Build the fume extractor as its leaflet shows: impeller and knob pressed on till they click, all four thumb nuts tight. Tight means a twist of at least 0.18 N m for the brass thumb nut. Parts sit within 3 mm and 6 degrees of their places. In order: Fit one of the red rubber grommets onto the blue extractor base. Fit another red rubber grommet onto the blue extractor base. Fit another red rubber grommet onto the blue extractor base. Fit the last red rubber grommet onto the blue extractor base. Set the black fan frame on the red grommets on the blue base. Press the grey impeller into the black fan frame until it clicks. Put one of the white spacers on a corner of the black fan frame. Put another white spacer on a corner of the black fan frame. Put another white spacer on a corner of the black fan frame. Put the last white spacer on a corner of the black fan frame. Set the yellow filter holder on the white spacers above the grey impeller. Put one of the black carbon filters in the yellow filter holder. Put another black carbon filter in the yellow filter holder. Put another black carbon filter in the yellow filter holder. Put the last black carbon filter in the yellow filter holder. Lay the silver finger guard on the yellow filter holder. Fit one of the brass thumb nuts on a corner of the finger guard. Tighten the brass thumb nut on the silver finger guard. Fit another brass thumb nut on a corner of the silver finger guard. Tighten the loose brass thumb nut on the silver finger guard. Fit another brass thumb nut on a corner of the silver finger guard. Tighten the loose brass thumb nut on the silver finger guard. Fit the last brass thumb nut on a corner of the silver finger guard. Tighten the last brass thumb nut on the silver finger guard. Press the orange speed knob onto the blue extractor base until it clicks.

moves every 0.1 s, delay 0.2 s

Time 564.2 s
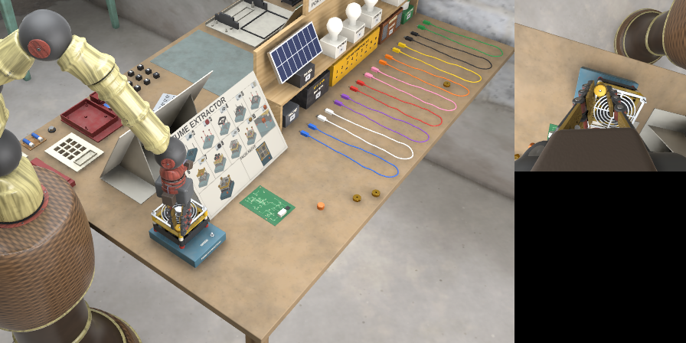C545 R448846551500600500409500542023e387692551

R500498500500550500500
R500498499499531500500
R499498499499512500500
hold
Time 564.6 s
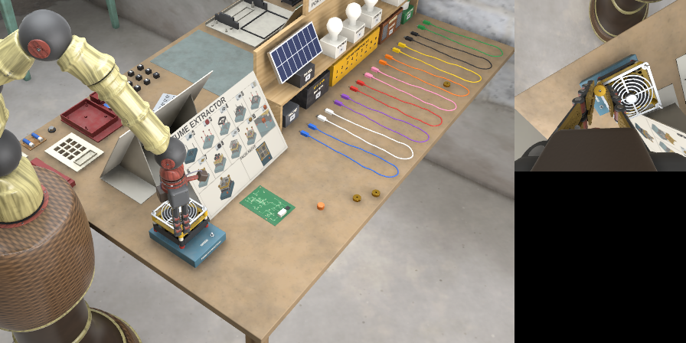C545 R448846551500600501455499589023e387692551

hold
hold
hold
R498498499500500500514
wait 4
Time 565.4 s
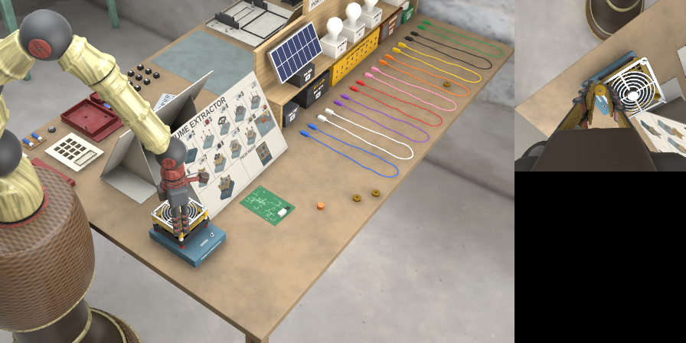C545 R448846551500600500464500593022e387692551

hold
hold
hold
hold
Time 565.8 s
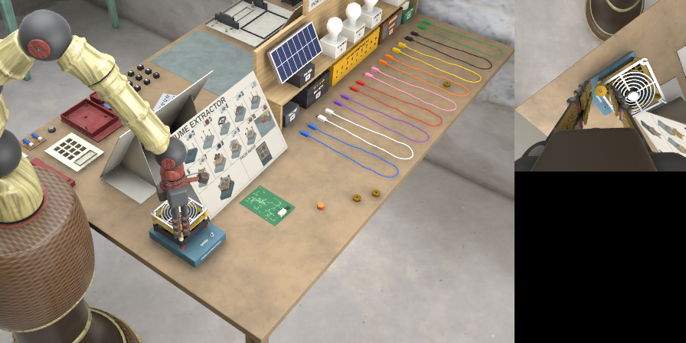C545 R448846551500600500464500593036e387692551

R498498500500480499500
R498498500500460499500
R499498500500453500500
R499499500500452500500
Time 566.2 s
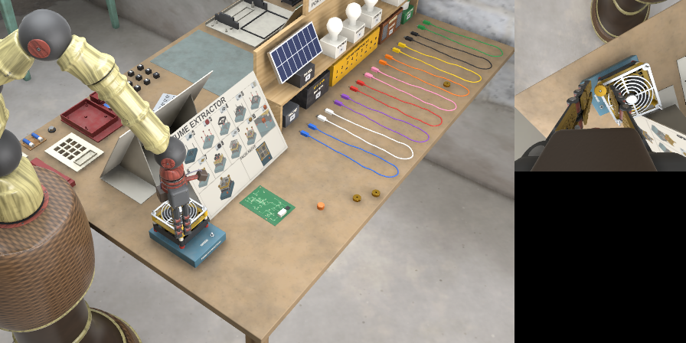C545 R448846551500600500454500589036e387692551

R499499500500452500500
R498498500500456500500
R499498499500472500500
hold
